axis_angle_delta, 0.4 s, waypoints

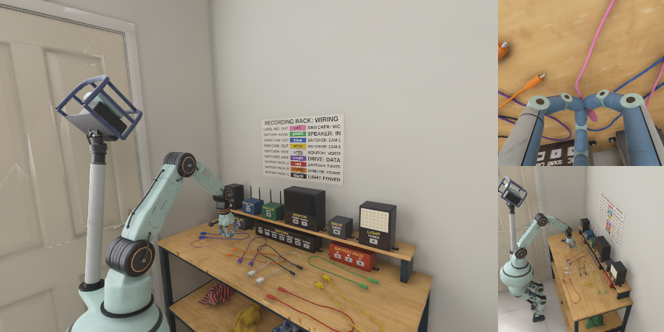R 525 120 40, 14 1 -99, 71 70 11, 1, tips 0 -3 133, 11 7 133, -8 5 132. Base. Camera -336 -857 628, 72 67 -15, 68 -73 -5

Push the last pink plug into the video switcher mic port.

position: 3.2 -3.8 3.7; rotation: 0.15 -0.64 -0.75 5.1; gripper: 0.0; thumb: 0.0 0.7 -0.5; index: -0.8 -0.5 -0.6; middle: 0.7 -0.4 -0.6
base: 0.0 0.0 0.0
